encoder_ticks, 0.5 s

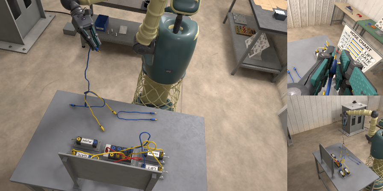R joints 168 -12 -64 107 72 -101 71, 535 -447 656, 63 59 -50, 68 -73 0, 13. Torso joints 641. Base. Camera 1301 -244 1299, -61 5 -79, -6 99 11
3964,1915,1322,3262,2864,900,2850,13,641,0,0,2048

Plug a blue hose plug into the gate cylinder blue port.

3961,1923,1323,3229,2904,923,2902,7,641,0,0,2048
